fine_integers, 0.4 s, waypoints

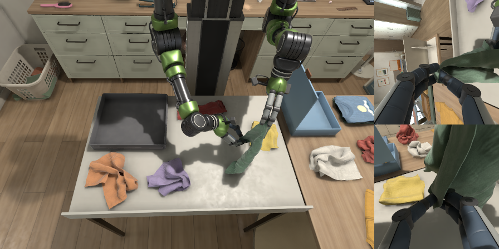R 406 88 108, 31 80 -51, 94 -35 2, 0, tips 0 -7 146, 12 4 147, -12 6 149. L 449 111 311, 79 -30 -53, -50 19 -85, 0, tips 0 6 146, 12 -3 148, -12 -4 147. Base. Camera 828 -177 868, -55 5 -83, 4 100 3
40563,8802,10822,-19123,-13478,-11029,0,0,-717,14645,1151,421,14688,-1152,553,14851,44941,11090,31120,-13389,19320,-10691,0,0,582,14582,1152,-341,14751,-1151,-376,14714,0,0,0

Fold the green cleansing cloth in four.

40169,4970,14130,-20416,-15115,-11640,0,0,1096,13679,1151,-863,14052,-1152,-1138,14037,44374,12076,33493,-13131,19597,-10851,0,0,-1111,13692,1152,1100,14030,-1151,893,14083,-16,-2,1
